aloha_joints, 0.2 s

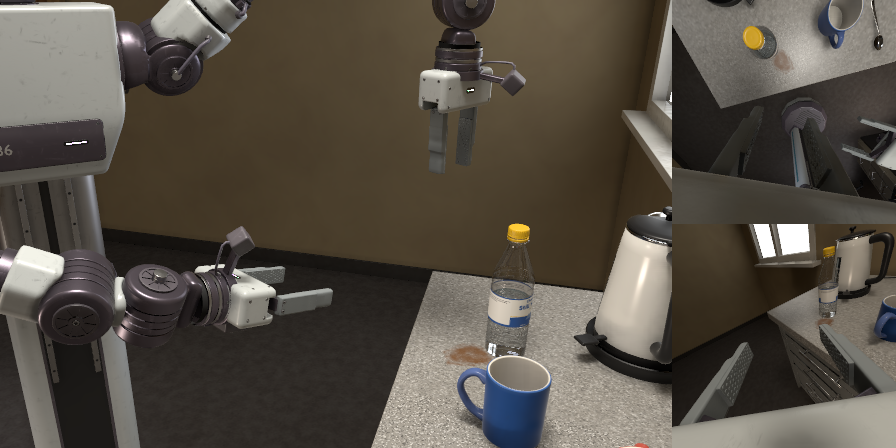R joints 75 2 -111 80 4 23 -110, 419 287 164, -25 94 -23, 96 27 2, 90. L joints -23 137 -3 92 -54 41 -50, 434 524 307, 0 0 -100, 26 -97 0, 52. Torso joints 856. Camera 1110 -28 554, -82 44 -37, 47 88 0
[-0.397, 2.390, -0.047, 1.608, -0.942, 0.717, -0.875, 0.50, 1.301, 0.043, -1.945, 1.402, 0.074, 0.394, -1.926, 0.87, 0.856]

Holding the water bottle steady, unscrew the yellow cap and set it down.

[-0.494, 2.426, -0.133, 1.508, -0.787, 0.764, -1.339, 0.50, 1.269, 0.036, -1.938, 1.372, 0.091, 0.413, -1.923, 0.87, 0.856]
